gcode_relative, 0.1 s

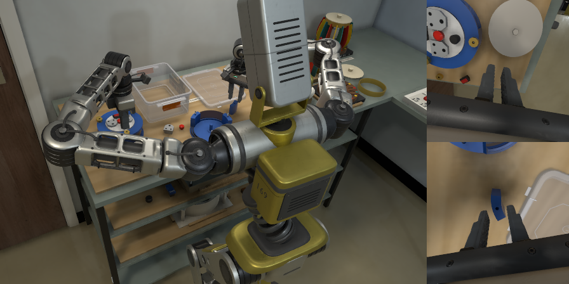R 473 -150 903, 0 0 -100, 81 59 0, 29. L 372 311 982, 0 0 -100, -100 -2 0, 12. Base. Camera -514 495 1705, 65 -37 -66, -44 -89 7

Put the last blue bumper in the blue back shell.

T1 G91 G1 X0.2 Y0.3 Z-8.5
